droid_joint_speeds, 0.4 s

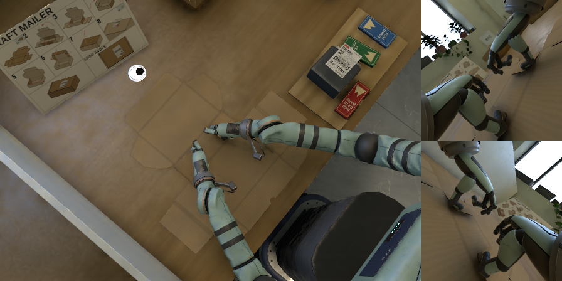R joints 37 5 -24 64 29 -31 4, 607 -6 21, 36 22 -91, 78 47 42, 26, tips 12 13 90, 13 68 91, 6 36 62. L joints 32 11 -18 69 44 -34 -10, 607 76 22, 36 -22 -91, -78 47 -42, 27, tips 14 -13 90, 13 -68 91, 5 -36 63. Torso joints 257. Base. Camera 413 255 1422, 13 -17 -98, -77 -64 0

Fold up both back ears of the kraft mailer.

[0.10, 0.34, -0.22, 0.51, 0.48, -0.58, 0.24, 0.63, 0.000, 0.000, 0.000, 0.000, 0.000, 0.000, 0.000, 0.000, 0.000, 0.09, 0.31, -0.15, 0.45, 0.32, -0.56, 0.33, 0.63, -0.003, 0.000, 0.000, 0.000, 0.000, 0.000, 0.000, 0.000, 0.000, 0.000, 0.000, 0.000, 0.000]
